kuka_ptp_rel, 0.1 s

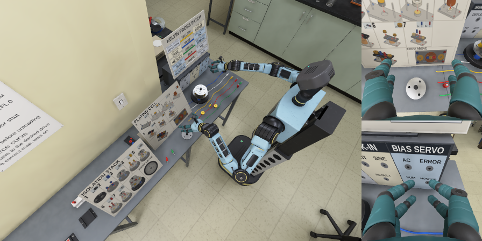R joints 53 31 -59 85 18 -51 139, 701 -136 962, 84 12 -52, 14 -99 0, 26, tips 19 -21 131, 19 21 131, -19 20 131, -19 -20 131. L joints -19 44 30 132 -134 68 -78, 479 401 1008, 79 0 -62, 0 -100 0, 112, tips 19 66 131, 19 -66 131, -19 -66 131, -19 66 131. Torso joints 709. Base. Camera 147 805 2067, 32 -32 -89, -72 -69 -1

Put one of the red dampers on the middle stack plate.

R: PTP_REL {A1 0.73, A2 1.15, A3 -0.17, A4 -3.00, A5 3.00, A6 3.19, A7 -2.67}
R: GRIP(26.3)
L: PTP_REL {A1 0.07, A2 0.07, A3 0.03, A4 0.00, A5 0.07, A6 0.08, A7 0.03}
